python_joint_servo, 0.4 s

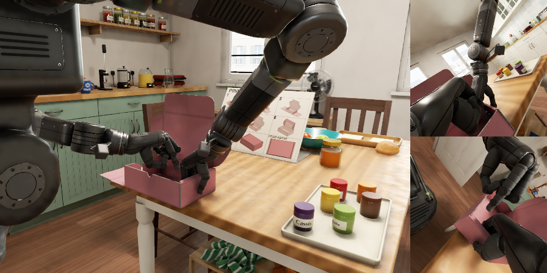R joints 82 33 -126 92 -63 18 111, 410 -86 31, 17 0 -98, -13 99 -2, 3, tips 15 40 122, 20 60 124, 3 57 124, -12 56 121, -27 59 109. L joints 28 30 -84 115 135 48 -99, 352 -58 108, 52 -37 -77, -62 45 -64, 0, tips 21 -44 80, 17 -48 124, 6 -44 74, -10 -40 66, -22 -39 59. Torso joints 351. Base. Camera -186 -553 353, 78 58 -22, 60 -80 1
right.servo_j([1.423, 0.573, -2.201, 1.601, -1.096, 0.312, 1.941])
right.gripper.move(0.003)
right.move_thumb(0.015, 0.040, 0.122)
right.move_index(0.020, 0.060, 0.124)
right.move_middle(0.003, 0.057, 0.124)
right.move_ring(-0.012, 0.056, 0.121)
right.move_little(-0.027, 0.059, 0.109)
left.servo_j([0.481, 0.532, -1.473, 2.002, 2.359, 0.831, -1.722])
left.gripper.move(0.000)
left.move_thumb(0.021, -0.044, 0.080)
left.move_index(0.017, -0.048, 0.124)
left.move_middle(0.006, -0.044, 0.074)
left.move_ring(-0.010, -0.040, 0.066)
left.move_little(-0.022, -0.039, 0.059)
torso.move(0.351)
base.move(0.000, 0.000, 0.000)

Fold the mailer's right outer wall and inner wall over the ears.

right.servo_j([1.419, 0.575, -2.200, 1.597, -1.096, 0.312, 1.938])
right.gripper.move(0.000)
right.move_thumb(0.015, 0.063, 0.112)
right.move_index(0.020, 0.044, 0.118)
right.move_middle(0.005, 0.044, 0.116)
right.move_ring(-0.012, 0.053, 0.120)
right.move_little(-0.028, 0.059, 0.109)
left.servo_j([0.481, 0.489, -1.470, 1.924, 2.334, 0.801, -1.692])
left.move_index(0.017, -0.047, 0.124)
left.move_ring(-0.010, -0.040, 0.067)
left.move_little(-0.022, -0.038, 0.060)
